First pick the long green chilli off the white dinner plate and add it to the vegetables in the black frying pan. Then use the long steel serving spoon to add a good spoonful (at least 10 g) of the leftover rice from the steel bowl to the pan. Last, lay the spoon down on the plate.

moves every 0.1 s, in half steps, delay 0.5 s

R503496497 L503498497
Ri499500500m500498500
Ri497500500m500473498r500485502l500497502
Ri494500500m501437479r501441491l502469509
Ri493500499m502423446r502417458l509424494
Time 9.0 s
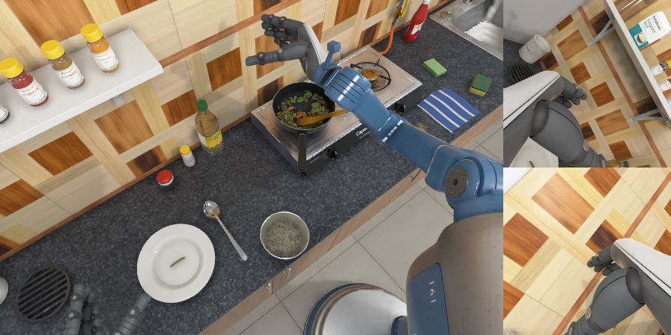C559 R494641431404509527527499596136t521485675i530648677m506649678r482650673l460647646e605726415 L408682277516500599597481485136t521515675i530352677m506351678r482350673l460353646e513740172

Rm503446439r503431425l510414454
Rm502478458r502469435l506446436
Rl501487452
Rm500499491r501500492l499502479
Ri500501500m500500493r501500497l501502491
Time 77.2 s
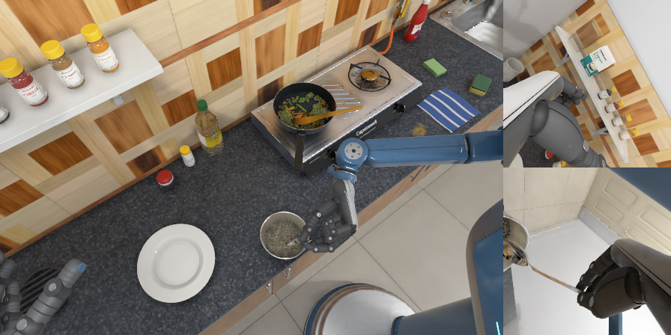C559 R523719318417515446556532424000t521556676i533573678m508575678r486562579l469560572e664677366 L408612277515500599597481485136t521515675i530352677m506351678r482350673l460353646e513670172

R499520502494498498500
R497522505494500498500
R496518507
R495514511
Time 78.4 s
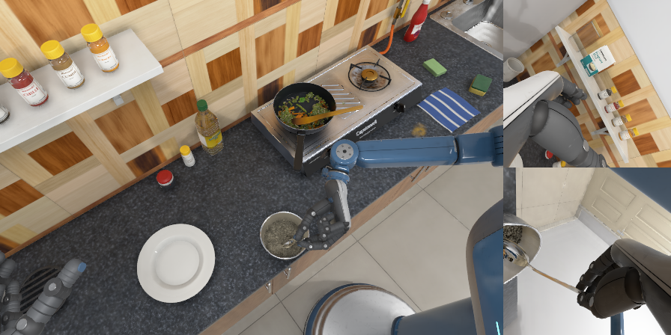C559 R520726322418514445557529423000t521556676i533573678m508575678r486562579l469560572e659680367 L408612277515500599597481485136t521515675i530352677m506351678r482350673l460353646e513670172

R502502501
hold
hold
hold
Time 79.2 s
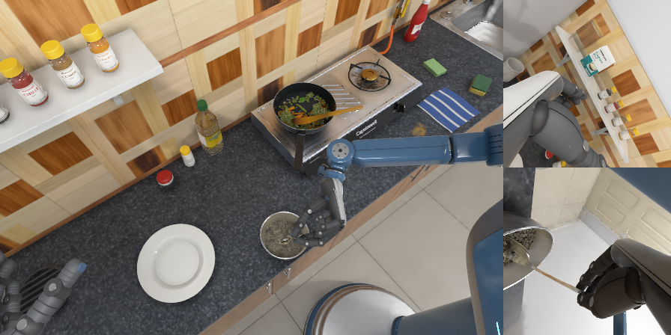C559 R519729325418513445556532424000t521556676i533573678m508574678r486562579l469560572e657681367 L408612277516500599597481485136t521515675i530352677m506351678r482350673l460353646e513670172

hold
hold
hold
Rt503524491m500492495
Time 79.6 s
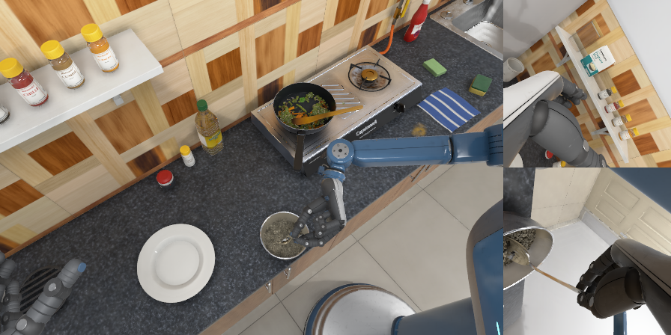C559 R519729325418513445556532424000t521556676i533573678m508574678r486562579l469560572e657681367 L408612277516500599597481485136t521515675i530352677m506351678r482350673l460353646e513670172

hold
hold
hold
hold
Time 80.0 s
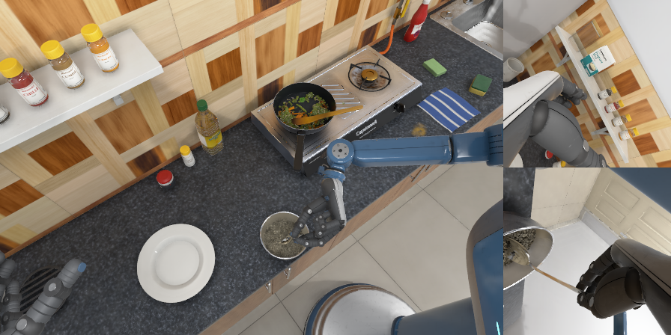C559 R519729325418513445556532424000t521556676i533573678m508574678r486562579l469560572e657681367 L408612277516500599597481485136t521515675i530352677m506351678r482350673l460353646e513670172

hold
hold
hold
hold
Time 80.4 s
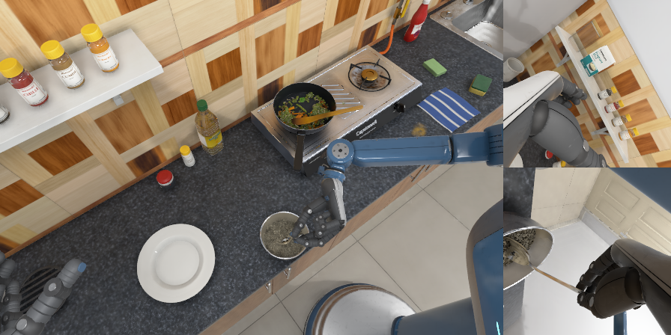C559 R519729325418514445556532424000t521556676i533573678m509574677r486562579l469560572e657680367 L408612277516500599597481485136t521515675i530352677m506351678r482350673l460353646e513670172

hold
hold
hold
hold
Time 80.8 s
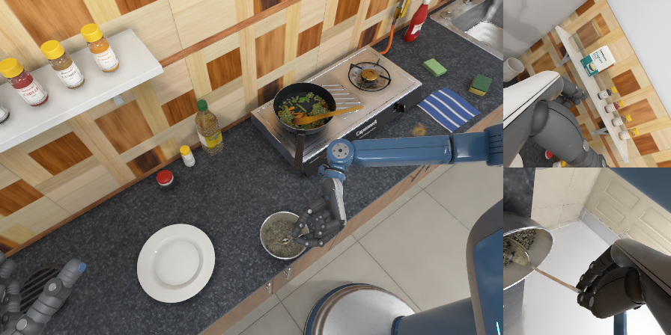C559 R519729325418514445556532424000t521556676i533573678m509574677r486562579l469560572e657680367 L408612277516500599597481485136t521515675i530352677m506351678r482350673l460353646e513670172

hold
hold
R504504493505500503500
R508508488511500505500
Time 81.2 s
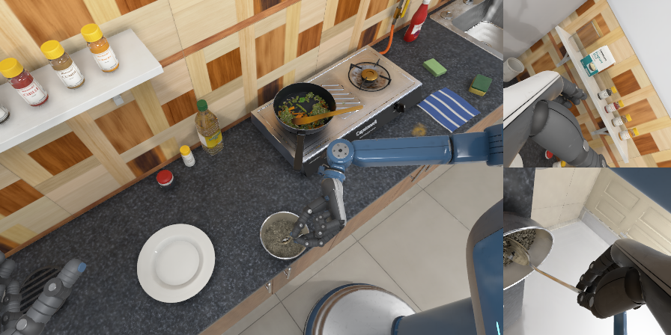C559 R519729325418514445556532424000t521556676i533573678m509575677r486562579l469560572e657680367 L408612277516500599597481485136t521515675i530352677m506351678r482350673l460353646e513670172

R510510484514500508500
R512510485514500508500
R512510487514500508500t505524491
R510510486514500508500
